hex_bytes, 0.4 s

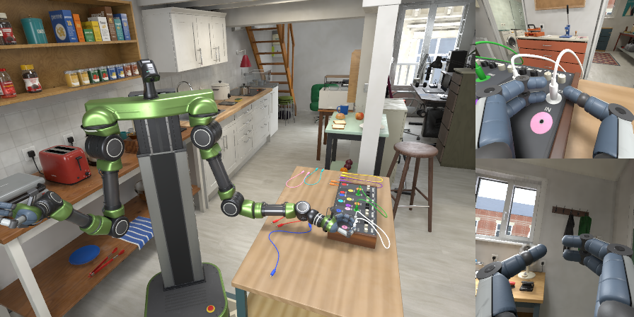R -742 430 681, -36 -50 -79, -84 -21 51, 21, tips 0 -20 130, 12 19 131, -12 19 130. L 485 796 1047, 99 12 -7, -8 9 -99, 22, tips 0 20 129, 12 -19 131, -12 -19 131. Base. Camera 877, -2 39 92, 100 5 0

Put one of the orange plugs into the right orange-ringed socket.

800800800800800800D4F8008008008008008008008008009C182451077E8C0801D5D80080080080080D7FD800800800800800800
